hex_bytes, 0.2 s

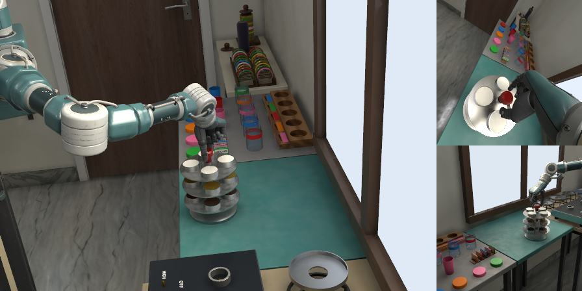R -95 745 1425, 0 100 -1, 17 1 99, 29, tips 15 16 124, 15 77 125, 6 43 74, -10 41 65, -22 39 59. Base. Camera 1745, -4 46 89, 100 9 0

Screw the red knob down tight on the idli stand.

7FC80A8047EE7F6353B37800800800800800800800800800801802810800800800800800800
